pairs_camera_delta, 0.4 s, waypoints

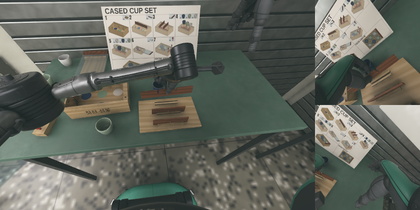R 225 -188 349, -2 59 81, -11 -80 59, 96, tips 15 -12 123, 21 106 124, 4 106 125, -13 107 122, -28 104 102. L 39 -58 495, -10 59 80, 12 80 -58, 0, tips 15 -40 124, 24 -54 125, 7 -54 126, -9 -41 57, -21 -39 54. Base. Camera 1259, 2 -59 -81

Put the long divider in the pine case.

R: position x=+0 y=+0 z=+0 | L: position x=-82 y=-25 z=-27 rotation rx=-0.6 ry=-0.9 rz=-0.2 thumb thumb_x=+3 thumb_y=-18 thumb_z=-8 index index_x=-2 index_y=+8 index_z=-3 middle middle_x=-1 middle_y=+9 middle_z=-4 ring ring_x=+0 ring_y=+0 ring_z=+0 little little_x=+1 little_y=+0 little_z=+0 | base forward=+0 left=+0 turn_left=+0.0
